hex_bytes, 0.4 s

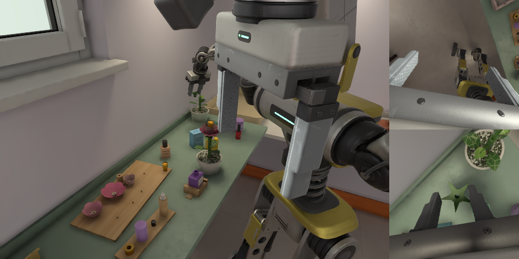R 3 446 1248, -18 94 29, 85 0 53, 44. L 62 138 226, 0 100 0, -36 0 93, 110. Base. Camera 655, 0 46 89, 100 -1 0

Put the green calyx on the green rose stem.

AB6B5D7F08008008009FF800800800800800800000800800800
